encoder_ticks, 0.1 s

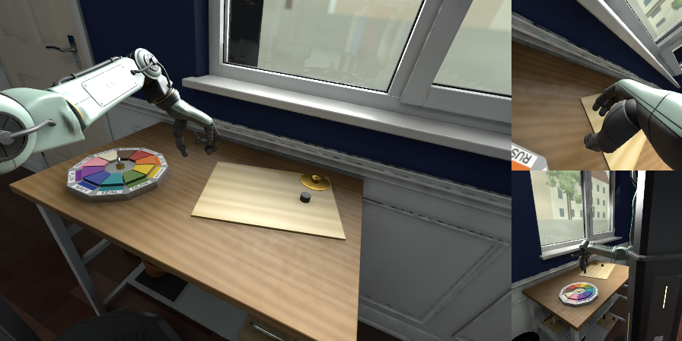R joints -58 -3 102 -31 -79 50, 393 315 90, 0 -9 -100, 99 11 -1, 52, tips 19 22 149, 30 94 150, 8 93 150, -14 48 79. Torso joints 780. Camera 295 -327 440, 37 76 -54, 92 -37 10
1394,2015,3207,1694,1146,2614,52,19,22,149,30,94,150,8,93,150,-14,48,79,780

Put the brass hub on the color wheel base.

1490,2029,3191,1730,1210,2527,48,19,23,149,30,90,150,8,89,150,-14,48,79,780
